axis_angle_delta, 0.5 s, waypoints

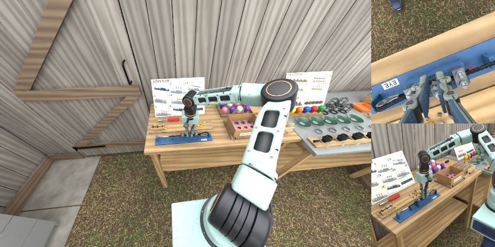R 508 41 81, 0 0 -100, 14 99 0, 13. Base. Camera -1 126 725, 68 -8 -73, -12 -99 0

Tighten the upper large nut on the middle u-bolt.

position: 0.4 0.6 0.0; rotation: 0.01 0.00 -1.00 50.5; gripper: 0.9
